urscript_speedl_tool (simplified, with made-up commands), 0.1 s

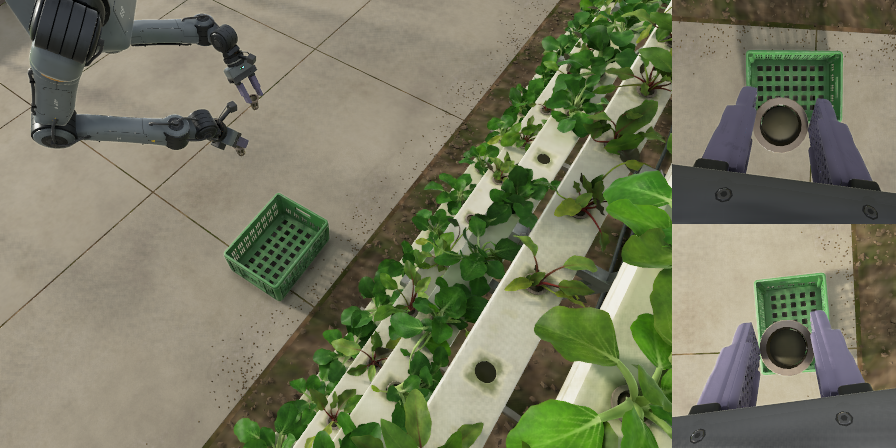R -349 1129 999, 27 85 46, 87 0 -50, 40. L -318 1129 1203, 33 89 -32, -70 0 -72, 41. Base. Camera 2096, -2 86 51, 100 3 0

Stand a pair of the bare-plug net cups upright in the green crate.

right: speedl(in_tool([-0.009, 0.002, 0.009, 0.00, 0.00, 0.00]), a=5)
right: rq_move(155)
left: speedl(in_tool([-0.003, 0.000, 0.012, 0.00, 0.00, 0.00]), a=5)
left: rq_move(155)
set_base([0.000, 0.000, 0.00])
